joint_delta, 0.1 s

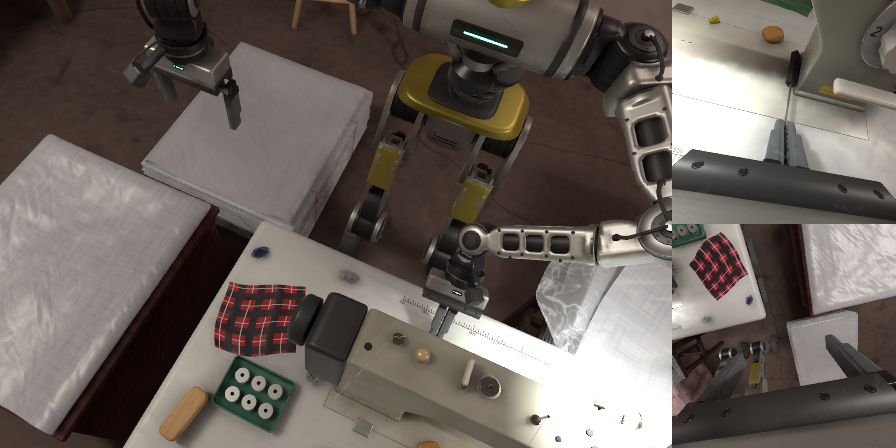R joints -26 116 35 102 114 -91 26, 393 -376 320, 0 0 -100, 0 -100 0, 110. L joints 84 29 -130 109 -164 66 -60, 480 132 26, 71 2 -70, 3 -100 0, 3. Torso joints 403. Camera 802 13 926, -45 -15 -88, -41 91 5

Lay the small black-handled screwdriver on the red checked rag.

R500501501498501499499500 L520451460575523607602497 T499
